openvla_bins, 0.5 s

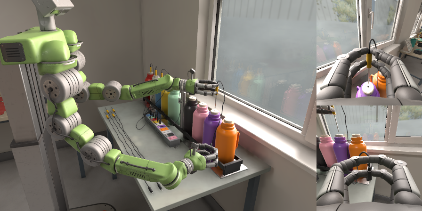R 233 193 999, 77 -26 58, 63 30 -71, 0, tips 18 -5 129, 18 4 129, -18 10 129, -18 -10 129. L 288 -86 1178, 94 13 -33, -35 38 -86, 2, tips 18 9 146, 18 -9 146, -18 -12 146, -18 13 147. Base. Camera 791, -1 -92 -39

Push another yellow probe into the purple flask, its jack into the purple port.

128 128 128 128 128 128 0 128 128 128 128 128 128 128 128 128 128 128 128 128 131 129 128 128 128 1 128 128 128 128 128 128 128 128 128 128 128 128 128 128 128
